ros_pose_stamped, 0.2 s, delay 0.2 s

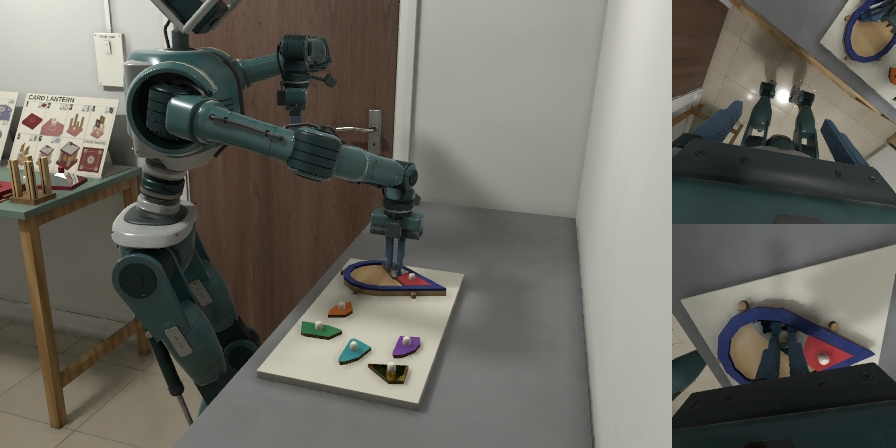R 509 -145 51, -1 1 -100, 94 -34 -1, 13. L 283 57 301, 0 0 -100, 0 -100 0, 110. Base. Camera 319 -1470 607, 4 94 -33, 100 -4 2
right_pose: {position: {x: 0.5094, y: -0.1446, z: 0.0515}, orientation: {x: -0.820, y: -0.573, z: 0.001, w: 0.007}}
right_gripper: {position: 0.0127}
left_pose: {position: {x: 0.2827, y: 0.0575, z: 0.3006}, orientation: {x: 1.000, y: 0.000, z: 0.000, w: 0.000}}
left_gripper: {position: 0.1100}
base: {forward: 0.0000, left: 0.0000, turn_left: 0.000}

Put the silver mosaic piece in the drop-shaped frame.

right_pose: {position: {x: 0.5101, y: -0.1439, z: 0.0506}, orientation: {x: -0.820, y: -0.573, z: 0.000, w: 0.007}}
right_gripper: {position: 0.0237}
base: {forward: -0.0001, left: 0.0001, turn_left: 0.000}
